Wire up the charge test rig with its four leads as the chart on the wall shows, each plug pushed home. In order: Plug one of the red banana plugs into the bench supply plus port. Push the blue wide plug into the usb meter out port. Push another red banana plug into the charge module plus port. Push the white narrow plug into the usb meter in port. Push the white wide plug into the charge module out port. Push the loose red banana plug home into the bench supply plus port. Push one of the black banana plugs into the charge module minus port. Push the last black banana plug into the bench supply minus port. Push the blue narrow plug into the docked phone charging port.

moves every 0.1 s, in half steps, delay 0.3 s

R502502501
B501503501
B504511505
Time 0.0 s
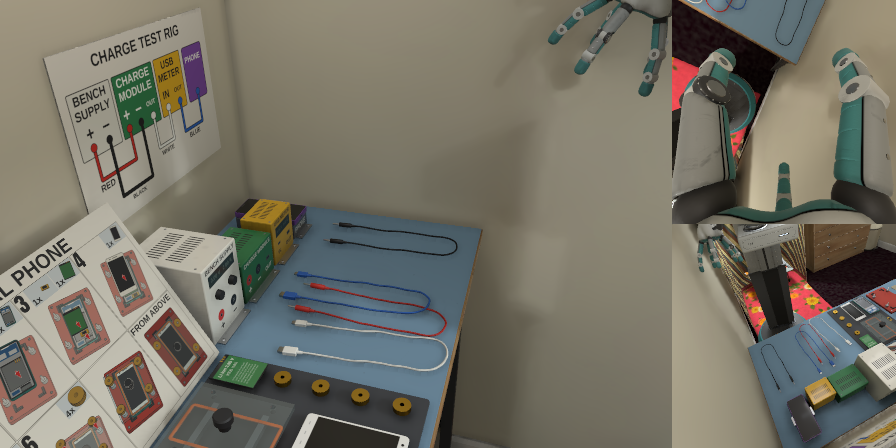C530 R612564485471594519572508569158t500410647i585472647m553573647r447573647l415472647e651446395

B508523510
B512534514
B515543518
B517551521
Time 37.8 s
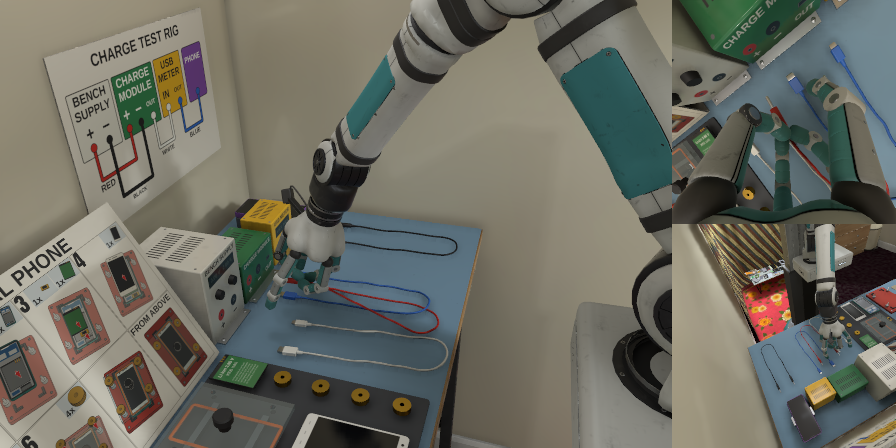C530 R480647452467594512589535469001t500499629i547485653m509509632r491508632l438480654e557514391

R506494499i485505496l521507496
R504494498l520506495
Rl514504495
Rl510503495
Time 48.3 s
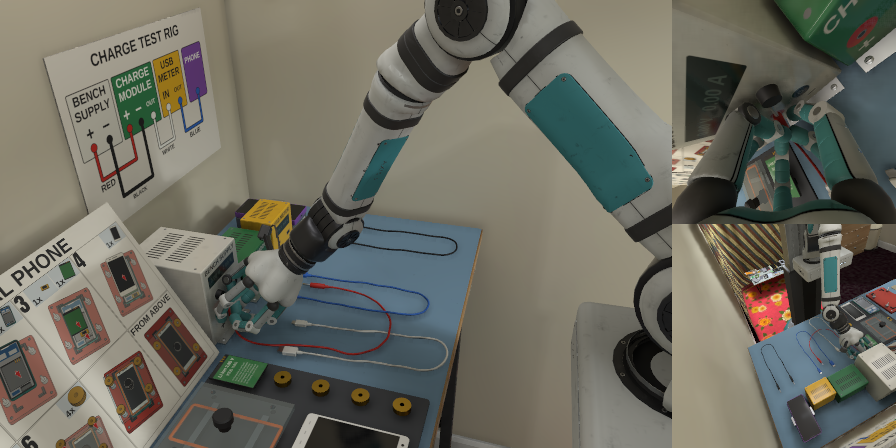C530 R452653438427568497560561448000t500501627i518494646m508508632r491508632l482494646e546525397

hold
R501502496
R498502496
hold
R500502497500498497500
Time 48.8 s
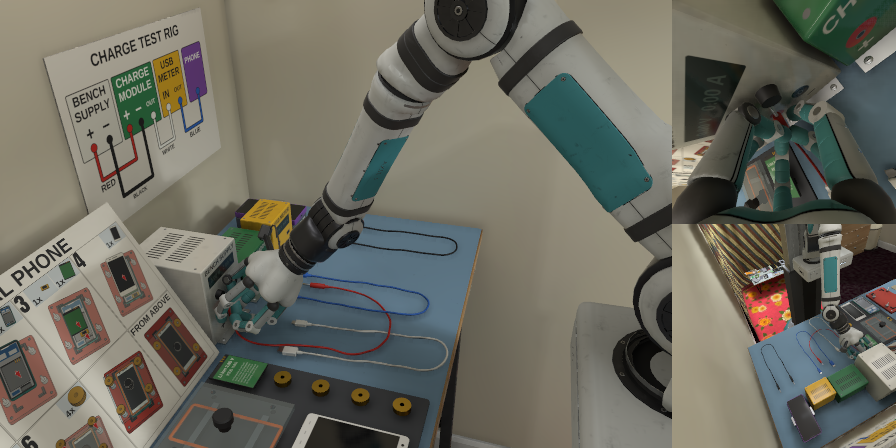C530 R452653438427569497560561448000t500501627i518494646m508508632r491508632l482494646e546525397

hold
hold
R497502498
R492502497
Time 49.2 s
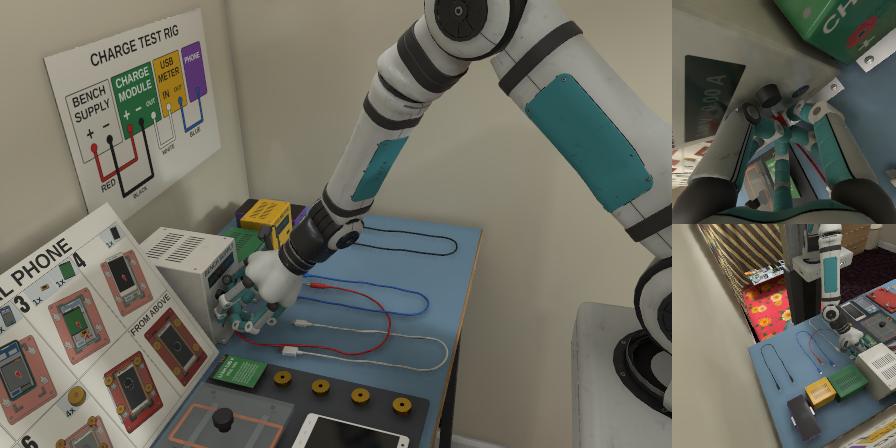C530 R452653438427569497560561448000t500501627i518494646m508508632r491508632l482494646e546525397

R490502497
R488504499
R488504499
hold
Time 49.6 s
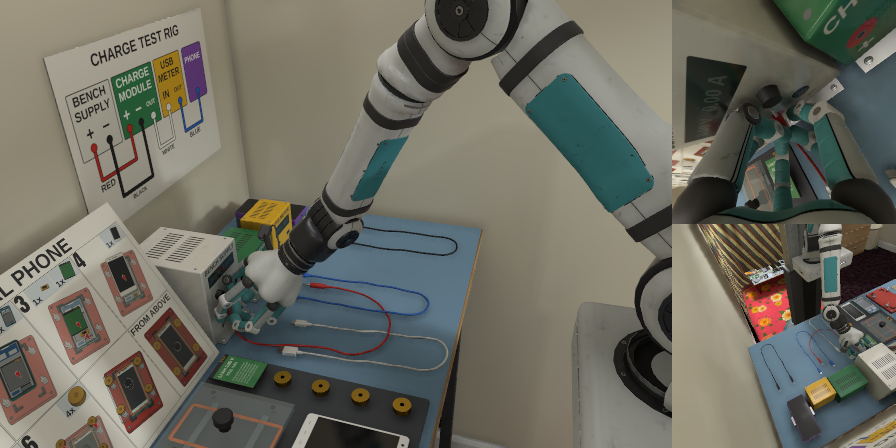C530 R452653438427569498559561448000t500501627i518494646m508509632r491508632l482494646e546525397

hold
Rl500499501
hold
Rl499498502
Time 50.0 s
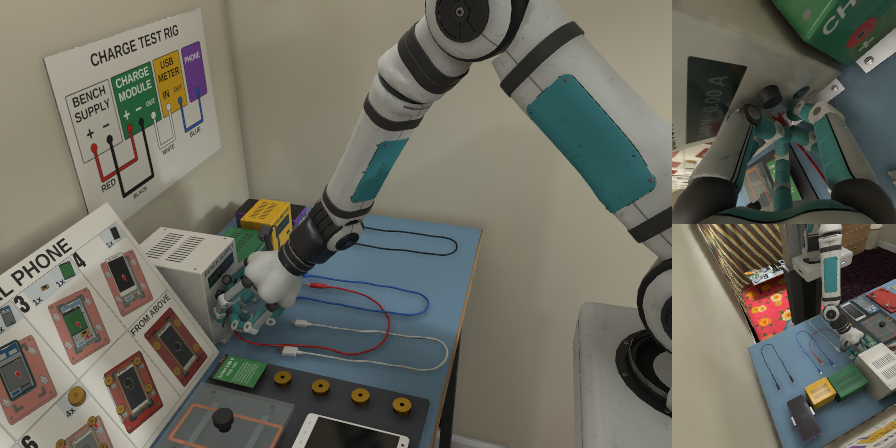C530 R451653438426568499558562446001t500501628i518494646m508509632r491508633l483495646e546525397

hold
Rl498497502
R497504498l497496501
R508504493
R517504490
R525504486l500501499
R531502485498498499500
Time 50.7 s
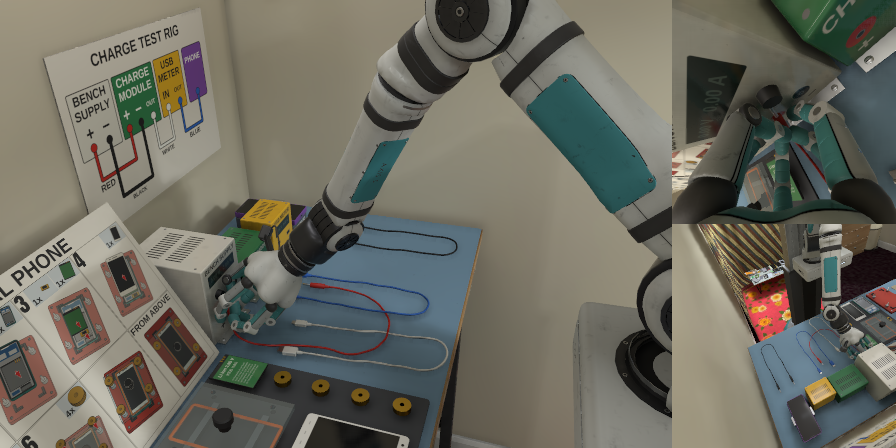C530 R451653438427568499558562447001t500501628i518494646m508509632r491508633l483495647e546525397

R530502487l501502499
R522502491
hold
hold
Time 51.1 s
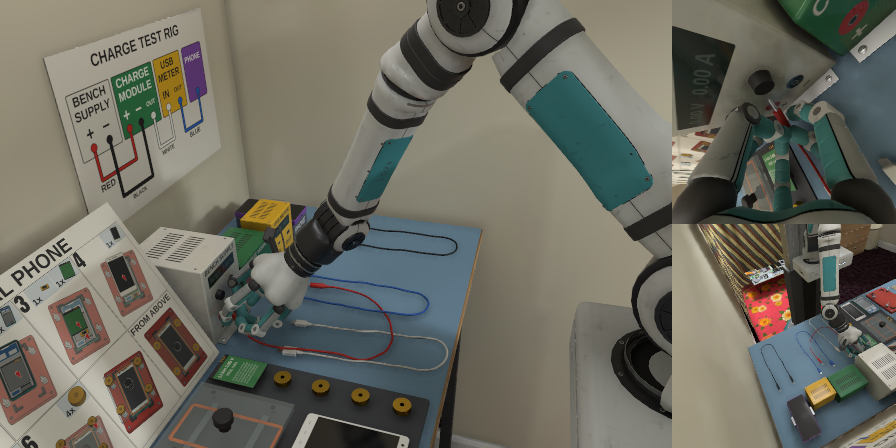C530 R455654436428569497560561448000t500501627i518494646m508508632r491508632l482494647e547524396

R504502498
R508502496
R520502493
R523502492
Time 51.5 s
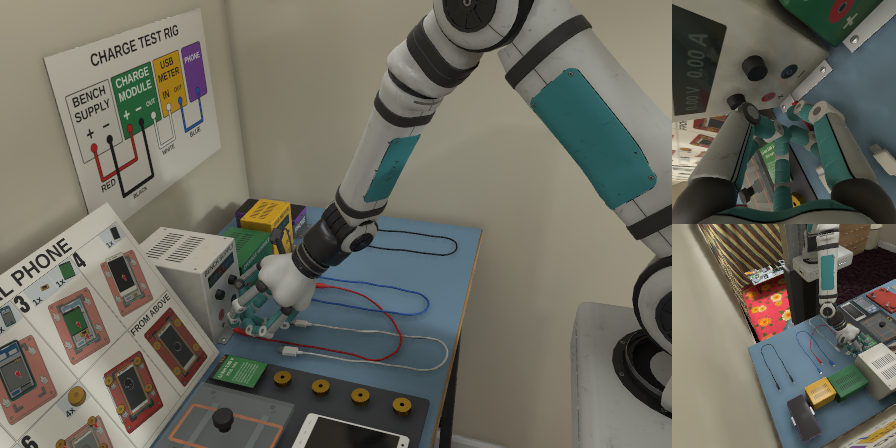C530 R457654435428569497560561448000t500501627i518494646m508508632r491508632l482494646e548523396

hold
hold
hold
R519486504501498496500t500476511i551483506m506510500r495511500l448483506
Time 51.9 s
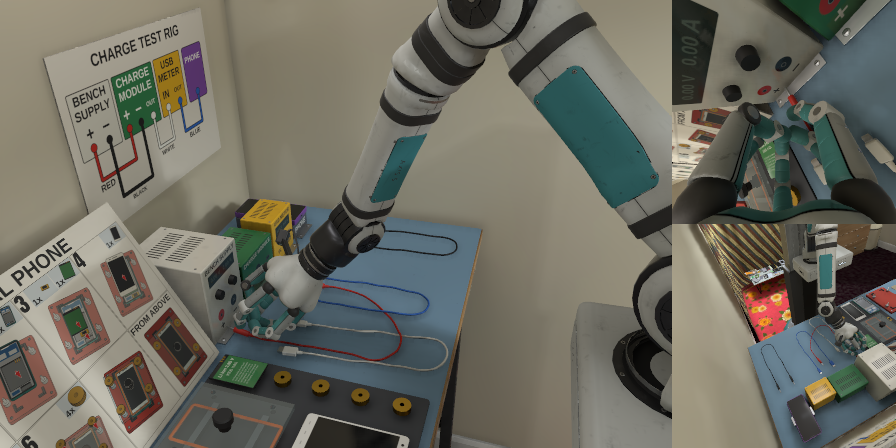C530 R460654434428569497560561448000t500501627i518494646m508508632r491508632l482494646e549522396

R534468511502496491500t500464509i595469483l405469483
R544454518505492486500t500470504
R549452524508488479500t500490497m503505501
R548458533510486473500t500503497
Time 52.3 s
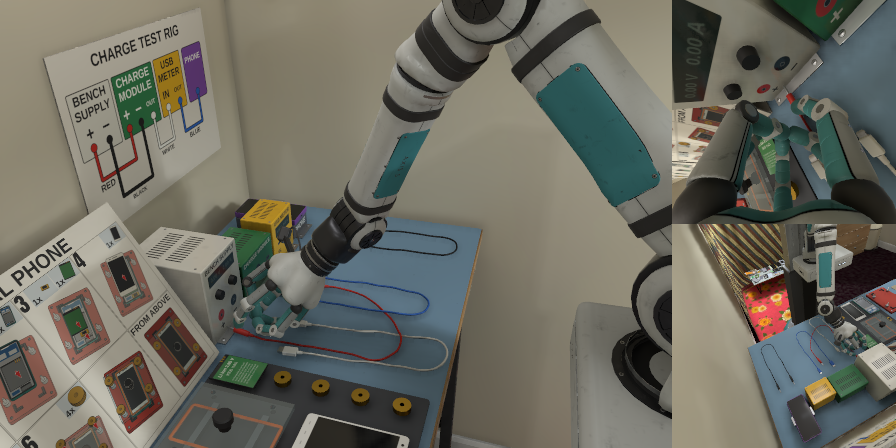C530 R462652435429571496562559449010t500490633i541487654m509511631r491511631l459487654e551521396

R536480549515488469500
R525500563518492469500t500503499
R517512568521492468500t500500501m499500500r501499500
R510524567525490466500t500500501m500500501r500501500
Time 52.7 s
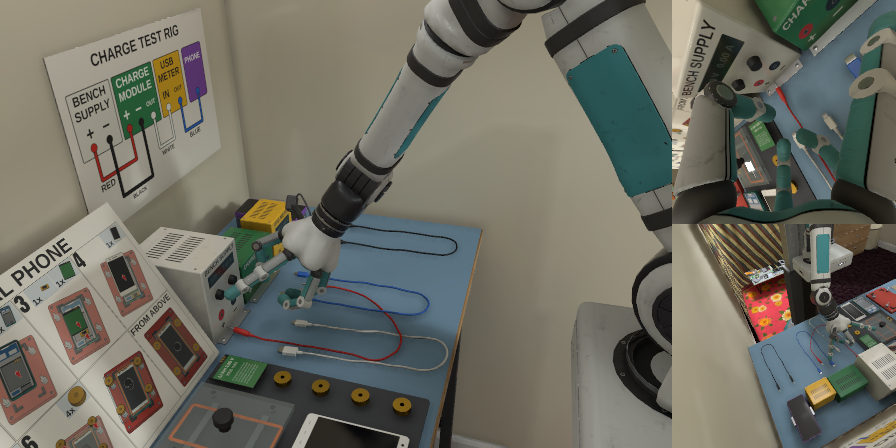C530 R472643441442582496575551458033t500473633i612464630m514518632r486518632l388464630e559514391

R502528564523492472500t500503500r500501500
R502526551514498485500
R503520532505502494500
R505510514501502498500m500500499
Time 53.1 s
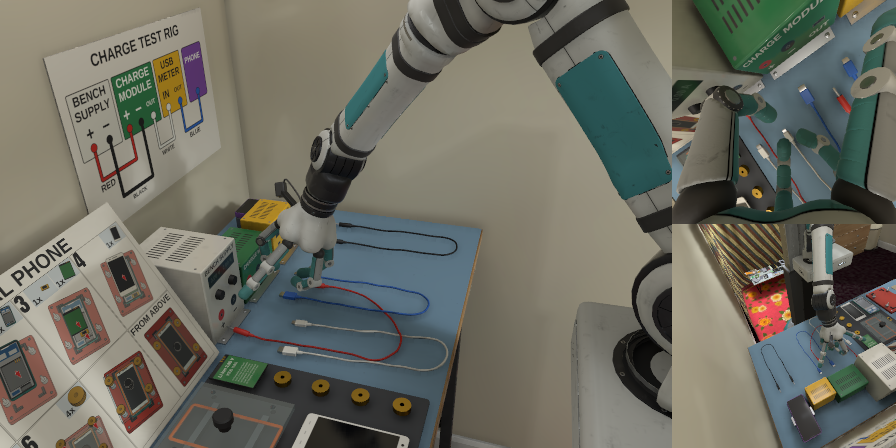C530 R475646456463593507588537471032t500474634i612464630m513519633r487518632l388463630e556516394

hold
R504500498
Rr500499500
R503510500
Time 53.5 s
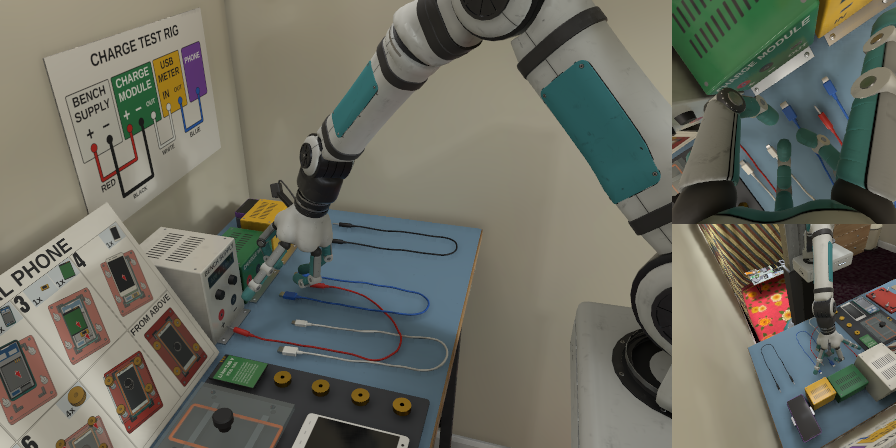C530 R475649463468594511590534472031t500477633i612464630m514518633r487519633l388463630e553520397

R502532497
R502548497
R504548498
R504538498499502502500
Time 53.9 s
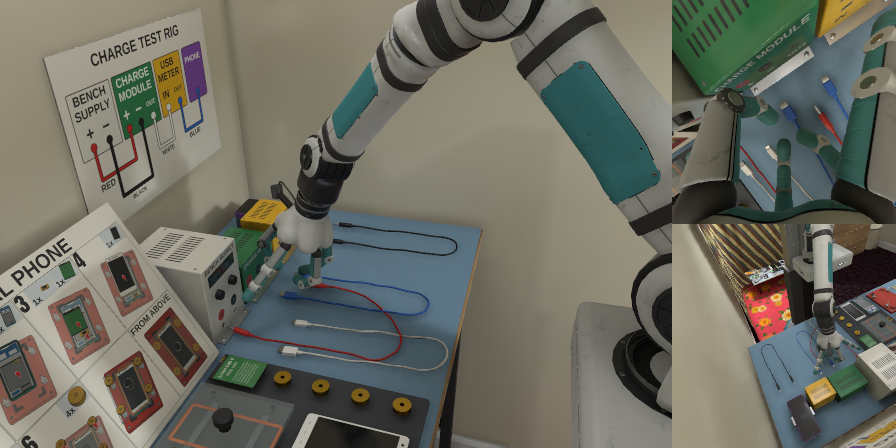C530 R475651463468594511590534472030t500477633i612464630m514518632r486518632l388463630e553521397

R504528498
R504520498
R504510498
hold
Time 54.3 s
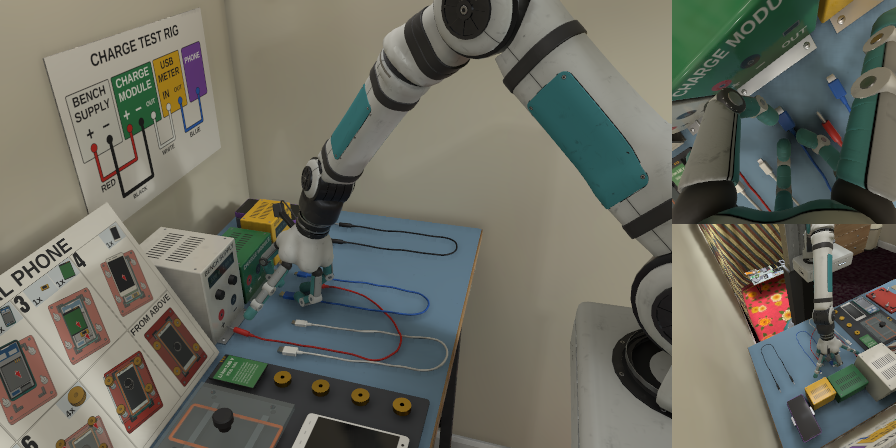C530 R475660463468594510589534471030t500477633i612464630m514518632r486518632l388463630e549526401

hold
R504502498
R504504498
R504508498
R504510498
Rm500501501r500501501
R503508500502500501500
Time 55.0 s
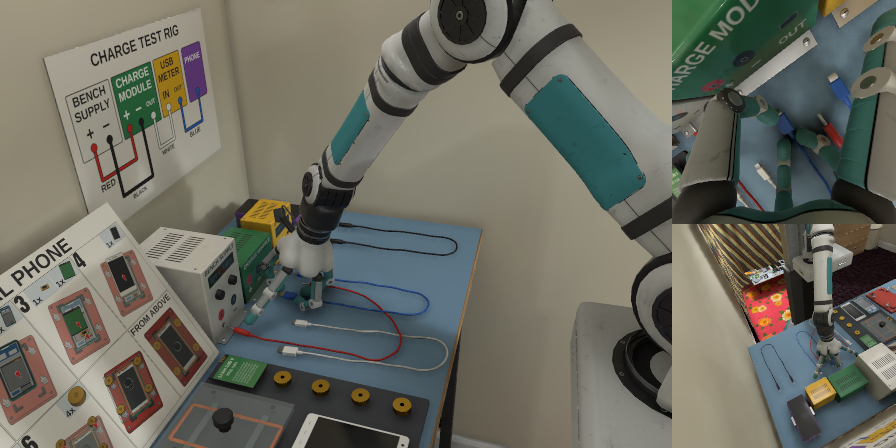C530 R475662463468594511589534471030t500477633i612464630m514518632r486518632l388463630e549527402

Rr500502501
Rm500502502
Rr500502501
Rt500503500m499499501r502499501
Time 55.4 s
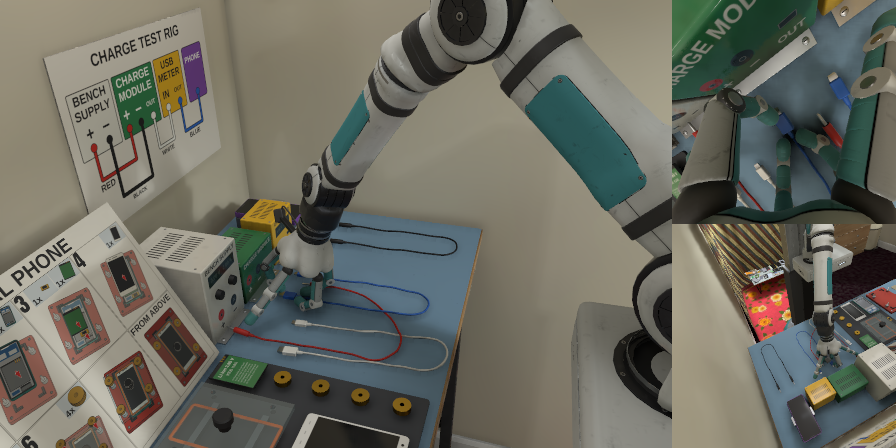C530 R475662463468594511590533471029t500477633i612464630m513518632r486517632l388463630e548527402

R502510497t500505500m497496501r503497501
Rt500505499m497496500
Rt500505500m496496500r504497500
Rt500505500m496496500r504497500
Rt500504500m496496500r503497500
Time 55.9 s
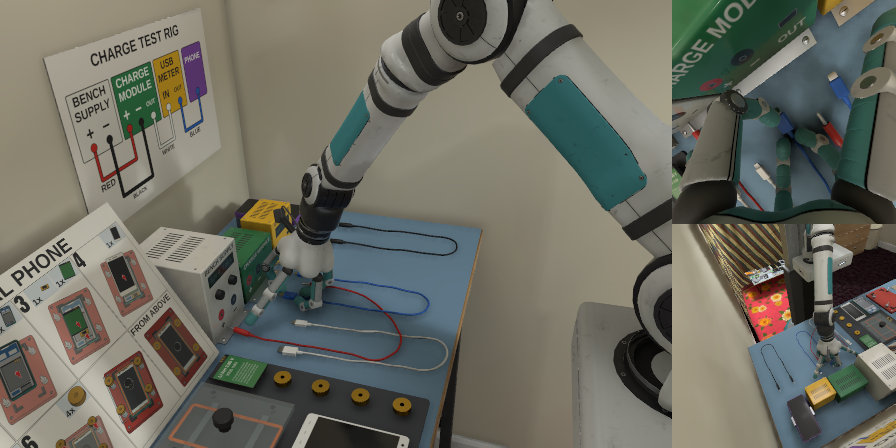C530 R475662462469594511590533471025t500480633i612464630m513516633r487516633l388463630e548527402

Rt500505500m496496500r503497500
Rt500505500m496496500r503497500
Rt500505500m496496499r500501500
Rt500505500m499500499
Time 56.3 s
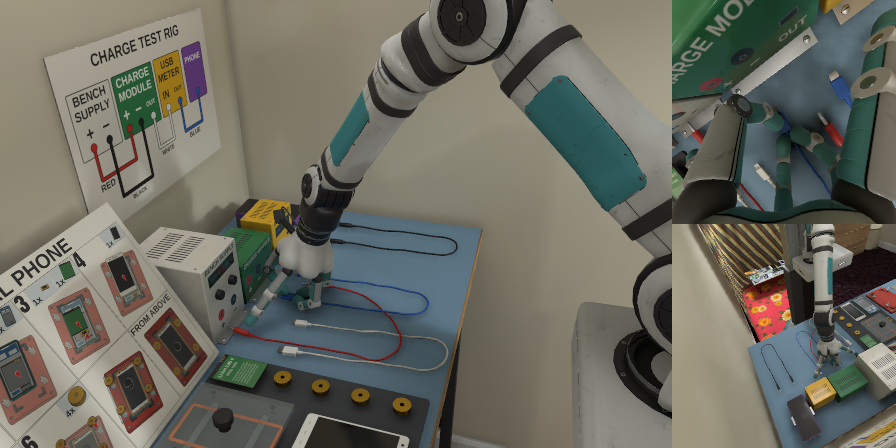C530 R475663462468594511590533471014t500486633i612464630m509511633r490513632l388463630e548527402

Rt500505500
R503508500t500504501
Rt500500499m497496497r502498498
Rt500502497i497501502m495493495r505495496l503501502
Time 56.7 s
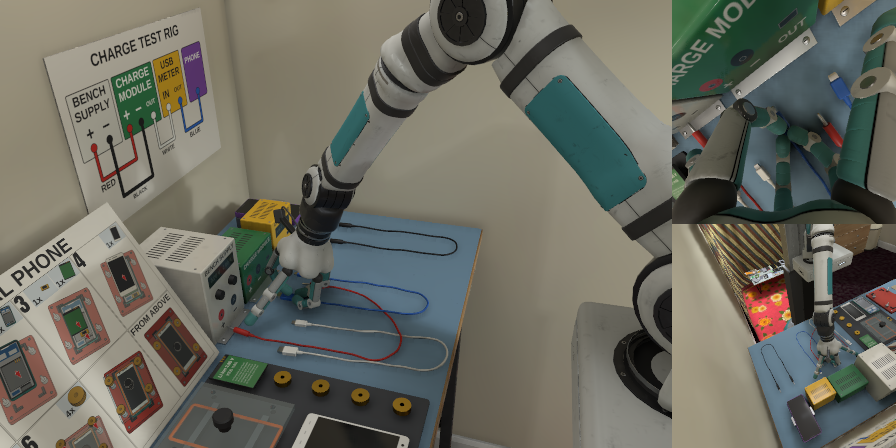C530 R475663463468594511589534471009t500492632i612464630m507510634r489513633l388463630e548527402

Rt500505494i494502505m493491492r506493494l506502505
Ri494502505m493492493l506502505
Ri494502505l506502505
R503508500t500504498i494502505r506495496l506502505
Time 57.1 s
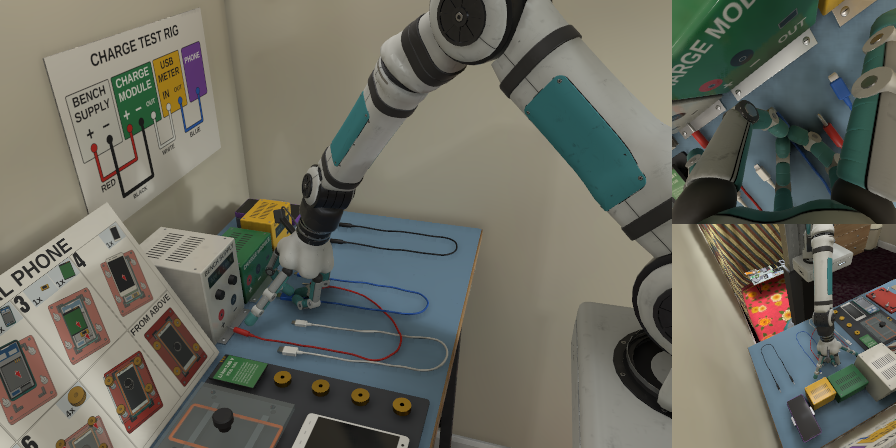C530 R475663463468594511589534471005t500495629i611464631m508508633r490511632l389464631e548527402

Ri494502505l506502505
Ri494502504l506502504
R503510500i494502504m493494494l506502504
Rt500504497r506495495
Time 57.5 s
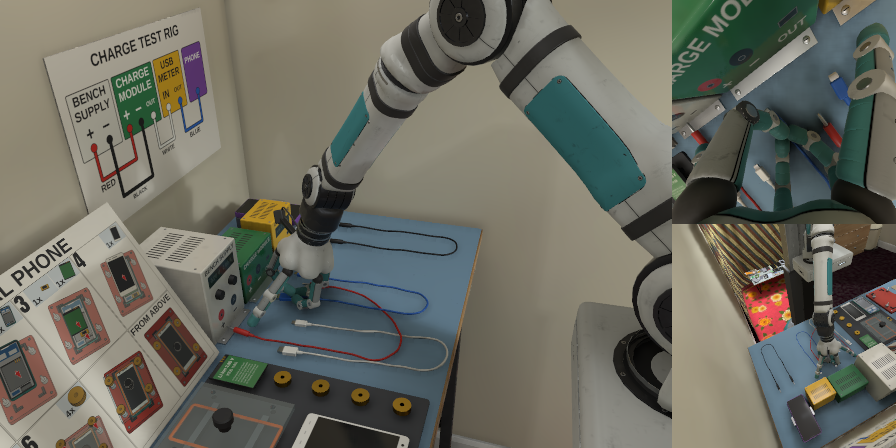C530 R475663462468594511590534471003t500496628i604466637m507507632r490510631l396466637e548527402

Ri495501503l505502503
Ri496501502
hold
Ri498501501l503501501
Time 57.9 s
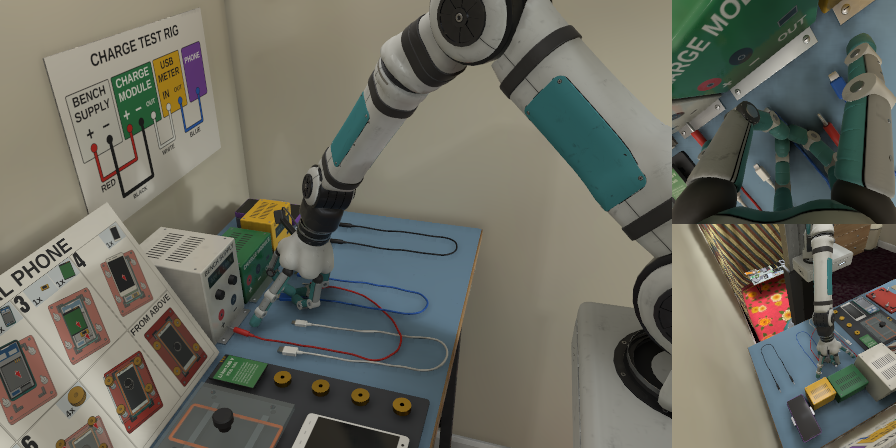C530 R475663462468594510590534471003t500496629i597468641m508507632r490510632l403468641e548528402

Ri497501501
Rl502501501
Ri497501501l503501501
Ri498501501
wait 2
R503504500500498503500
R504498498
R504490498
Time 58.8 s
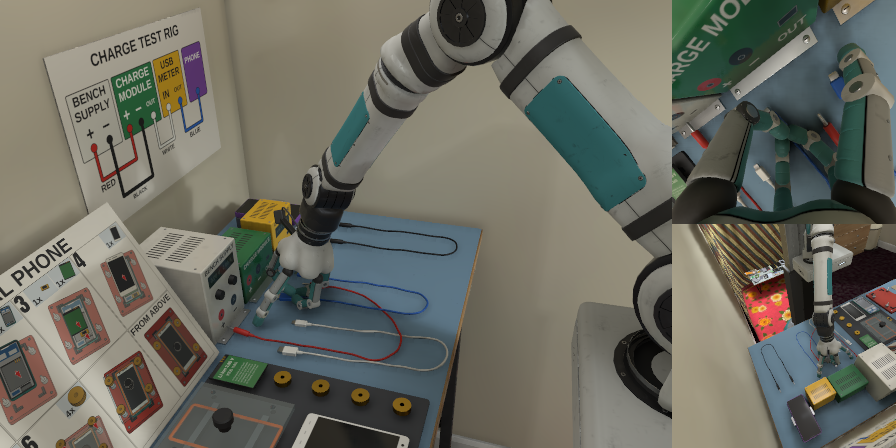C530 R475663462468594510590533471003t500496629i590471645m508507632r490510632l411471645e548528402

R504482498
R504474498t500505497
R504468498
R503464500r506495495
